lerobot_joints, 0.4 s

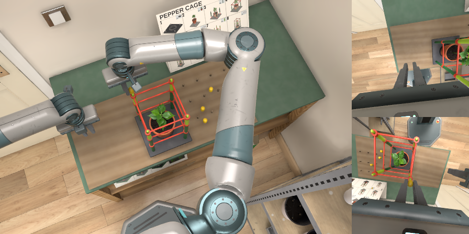R joints 92 47 -91 112 -89 90 74, 565 -244 374, 0 0 -100, 17 99 0, 18. L joints 98 8 -112 99 95 -68 78, 545 -42 287, 0 0 -100, -17 -99 0, 18. Torso joints 911. Base. Camera 114 -140 1428, 26 -16 -95, -54 -84 0
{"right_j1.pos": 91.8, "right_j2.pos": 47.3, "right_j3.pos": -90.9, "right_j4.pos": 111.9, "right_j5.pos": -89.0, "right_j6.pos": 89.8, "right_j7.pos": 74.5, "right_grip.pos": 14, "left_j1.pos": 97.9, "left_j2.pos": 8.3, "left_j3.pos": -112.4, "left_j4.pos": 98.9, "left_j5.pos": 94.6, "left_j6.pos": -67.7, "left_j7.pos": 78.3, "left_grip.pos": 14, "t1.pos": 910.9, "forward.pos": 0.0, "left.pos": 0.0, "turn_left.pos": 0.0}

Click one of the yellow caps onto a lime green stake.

{"right_j1.pos": 90.8, "right_j2.pos": 47.3, "right_j3.pos": -91.3, "right_j4.pos": 111.8, "right_j5.pos": -90.0, "right_j6.pos": 89.0, "right_j7.pos": 74.4, "right_grip.pos": 0, "left_j1.pos": 97.7, "left_j2.pos": 8.3, "left_j3.pos": -112.5, "left_j4.pos": 98.8, "left_j5.pos": 94.4, "left_j6.pos": -67.6, "left_j7.pos": 78.3, "left_grip.pos": 14, "t1.pos": 912.6, "forward.pos": -0.1, "left.pos": 0.0, "turn_left.pos": 0.0}
